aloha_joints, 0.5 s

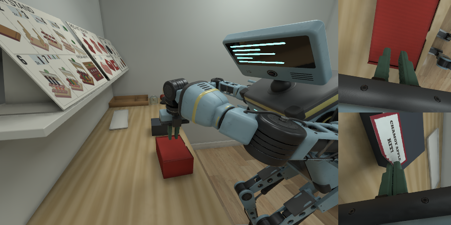R joints 139 76 -110 124 -132 53 -28, 572 -359 87, 76 2 -65, 65 3 76, 0. L joints 134 14 -82 70 -81 93 -25, 603 35 163, 4 -17 -98, -99 -14 -2, 16. Torso joints 303. Base. Camera 663 585 478, -8 -93 -35, -100 9 -1
[2.330, 0.247, -1.436, 1.214, -1.413, 1.624, -0.429, 0.14, 2.433, 1.331, -1.924, 2.170, -2.309, 0.931, -0.494, 0.00, 0.303, 0.000, 0.000, 0.000]

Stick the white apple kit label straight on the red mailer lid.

[2.331, 0.247, -1.436, 1.215, -1.413, 1.624, -0.429, 0.14, 2.497, 1.285, -1.988, 2.191, -2.383, 1.016, -0.482, 0.00, 0.303, 0.000, 0.000, 0.000]
